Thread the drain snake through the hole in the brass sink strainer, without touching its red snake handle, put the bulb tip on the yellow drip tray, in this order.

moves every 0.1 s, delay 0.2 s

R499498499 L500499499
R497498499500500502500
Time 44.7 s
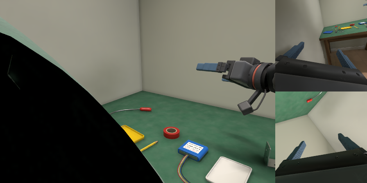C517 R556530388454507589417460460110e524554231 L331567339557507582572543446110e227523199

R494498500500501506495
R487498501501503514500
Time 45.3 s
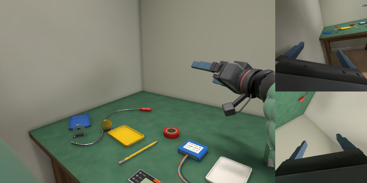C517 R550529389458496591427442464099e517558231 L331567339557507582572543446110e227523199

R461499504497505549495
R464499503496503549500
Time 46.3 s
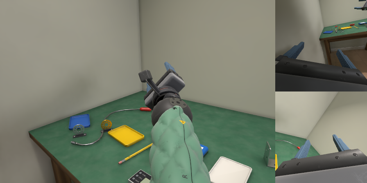C517 R514530394499477597571431485076e500561217 L331567338557507582572543446110e227523199

R470505503489493548496
R470505503489493548500
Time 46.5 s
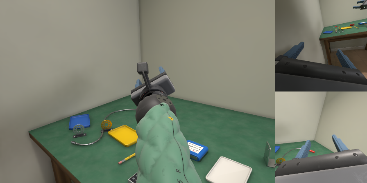C517 R508532394502483599591459491072e505558216 L331567338557507582572543446110e227523199

R470505503488493547496
R471507503487494547500e520493511
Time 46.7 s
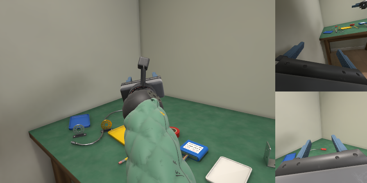C517 R501533395501491600600493498068e510556216 L331567338557507582572543446110e227523199

R472508503486494547496e519493512
R473511502485495547500e517495512
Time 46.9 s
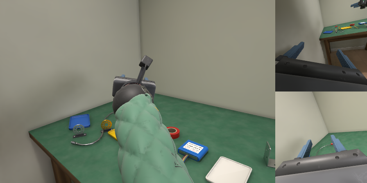C517 R495534396498500600597526502064e513554218 L331567338557507582572543446110e227523199

R474513501484495547496e517495513
R475516501482495546500e517495513
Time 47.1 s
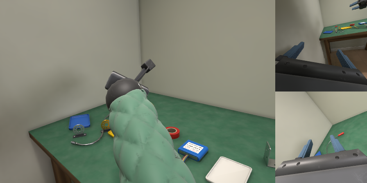C517 R489536397493508599582557501060e517553220 L331567338557507582572543446110e227523199

R477516500481496545497e516495514
R478519500479496544500e515495514
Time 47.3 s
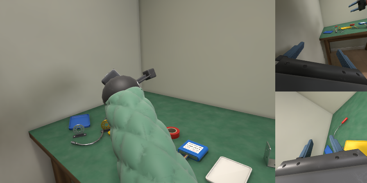C517 R484539397486516598558581495056e520553223 L331567339557507582572543446110e227523199

R479521499478497544496e516495514
R479522499474497540500e520493518
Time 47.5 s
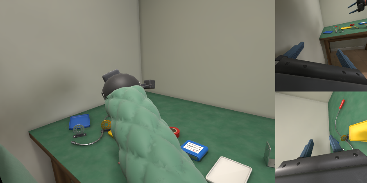C517 R479543397477524595530594484053e522552226 L331567339557507582572543446110e227523199

R480524498470496535497e525490525
R481525497465493523500e537484539
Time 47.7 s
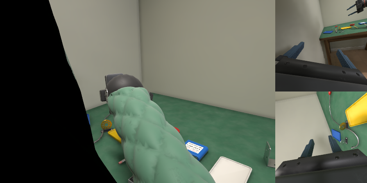C517 R474548397467530590501595469049e525551228 L331567339557507582572543446110e227523199

R481526495461489509500e551474557
R485524494462486496497e557465572
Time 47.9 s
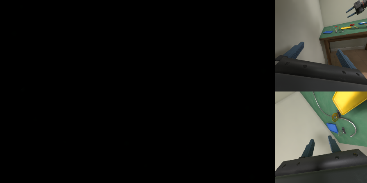C517 R470553397456540581481584449046e529550233 L331567338557507582572543446110e227523199

R490520492465484488500
R492518491468483485497
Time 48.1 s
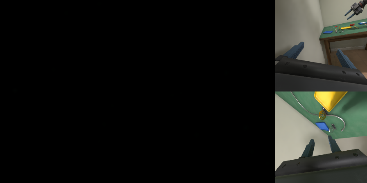C517 R466558397448558563484566427043e539546243 L331567338557507582572543446110e227523199

R493515492472484485500
R493514493475485486500
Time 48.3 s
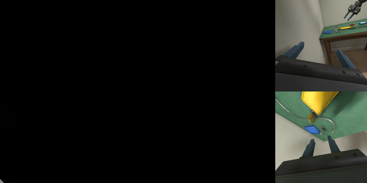C517 R464563395448575541498547412040e550537259 L331567339557507582572543446110e227523199

R492514493477486488496e502490565
R486518495481489490500e486510552
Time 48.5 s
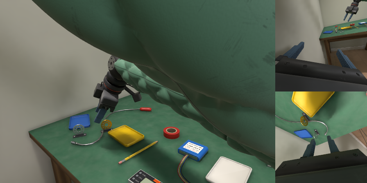C517 R462567394452586520511529405040e557530275 L331567339557507582572543446110e227523199

R479524497485491492500e476522542
R476525499491495495500
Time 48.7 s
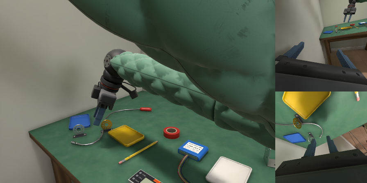C517 R460570392458591502521512403036e559527288 L331567339557507582572543446110e227523198

R478522500
R484515500
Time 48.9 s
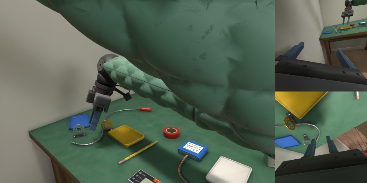C517 R456575392463592491527502404036e554531296 L331567339557507582572543446110e227523198

R492507500501499500497
hold
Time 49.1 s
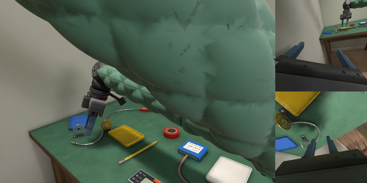C517 R451580393464593489527500404036e550535300 L331567339557507582572543446110e227523198

R500500499500500500500
hold
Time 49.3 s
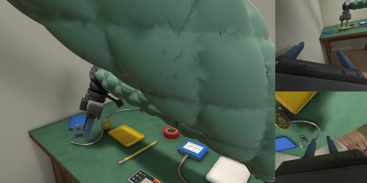C517 R450581393464593489528500404036e548537300 L331567338557507582572543446110e227523198

R500499500
hold
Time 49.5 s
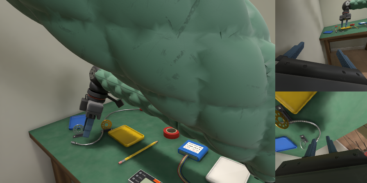C517 R450581393464593489528500404033e548537300 L331567338557507582572543446110e227523198

hold
hold
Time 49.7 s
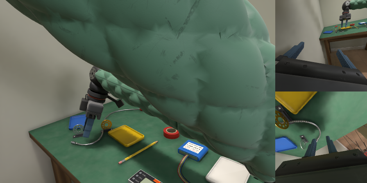C517 R450581393464593489528500404033e548537300 L331567339557507582572543446110e227523198

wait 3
R500498498
R500497498
hold
hold
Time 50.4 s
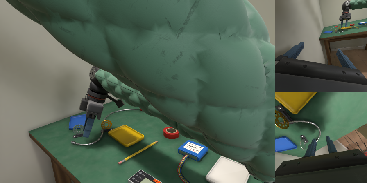C517 R450581393464593489528500404033e548537300 L331567339557507582572543446110e227523199

hold
R500503499500500500497
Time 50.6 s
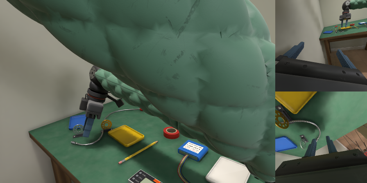C517 R450581393464593489528500404033e548537300 L331567339557507582572543446110e227523199

R499508499
R498515499500501500500
R498520500500501500492
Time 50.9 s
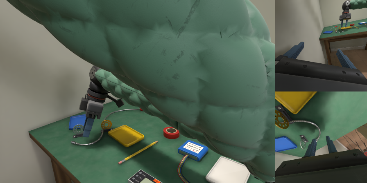C517 R450581393464593489528500404033e548537300 L331567339557507582572543446110e227523199

R499520500501501500500
R499515499
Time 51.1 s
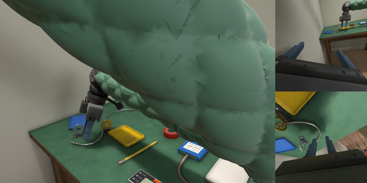C517 R450584393464593489527500404030e547538300 L331567339557507582572543446110e227523198

R500511499
R500508499
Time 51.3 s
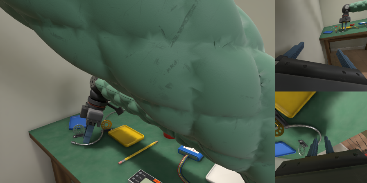C517 R449589393464593490527500404022e546540299 L331567339557507582572543446110e227523198

R500504499
hold
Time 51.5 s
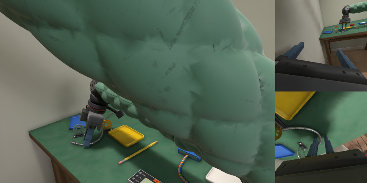C517 R449592393464593490527500404022e546541298 L331567339557507582572543446110e227523198

R500501499500500500478
hold
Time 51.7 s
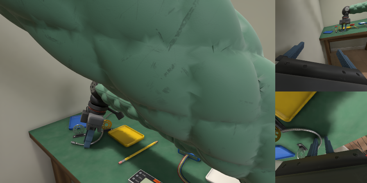C517 R449592393464593490527500404022e545541298 L331567338557507582572543446110e227523199

hold
hold
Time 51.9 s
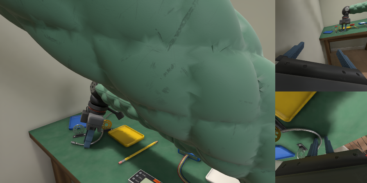C517 R450592393464593490527500404012e545541298 L331567338557507582572543446110e227523199

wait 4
R499494500
R499486500500501500500
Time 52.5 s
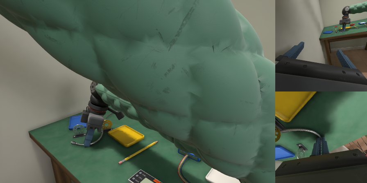C517 R450592393464593490527500404005e545541298 L331567338557507582572543446110e227523199

R498472502500502500500
R497460503500504500500
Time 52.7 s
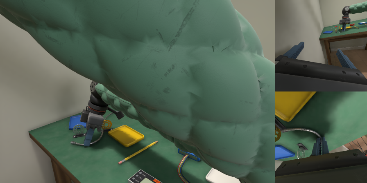C517 R449591393464593490527500404005e545541298 L331567339557507582572543446110e227523199

R495451506500505500500
R494447508500506500500
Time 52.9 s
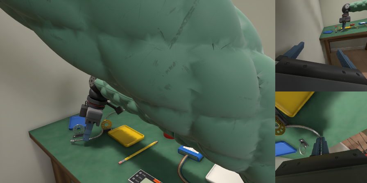C517 R449585394464593491525500403005e546540299 L331567339557507582572543446110e227523199

R496445509500503500500
R500446510500499500500
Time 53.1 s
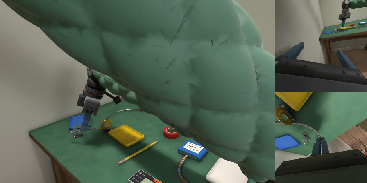C517 R448575395463593492521500402005e547538301 L331567338557507582572543446110e227523198

R506446511500494500500
R510447511500491500500
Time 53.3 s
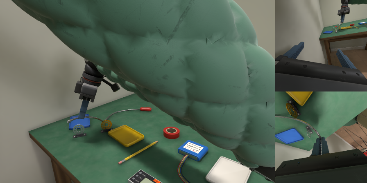C517 R447564397464593493519500402005e547536305 L331567338557507582572543446110e227523198

R515449511500488500500
R519449512500486500500e514466529
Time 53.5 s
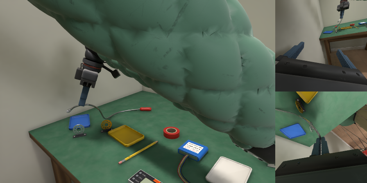C517 R449554400464593492524500403005e548533311 L331567339557507582572543446110e227523198

R521452512499486500500e520454529
R523452513499485500500e523444528
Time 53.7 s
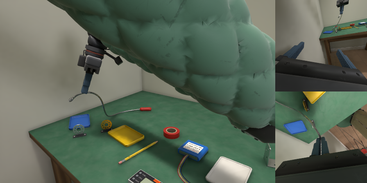C517 R452543402465593489532500405005e550528316 L331567339557507582572543446110e227523198

R521456513500483500500e516450527
R517462514500482501500e509458526
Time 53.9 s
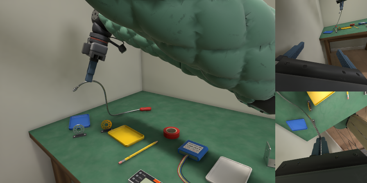C517 R456534405466593484542500409005e554519322 L331567339557507582572543446110e227523198

R509473515500481501500e500471528
R501485515500482500500e493482528
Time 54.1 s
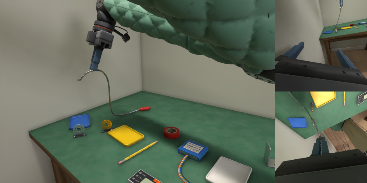C517 R461525408469593480553500415005e559507327 L331567339557507582572543446110e227523198

R488504514500483500500e487493529
R478520513500485500500e481503529
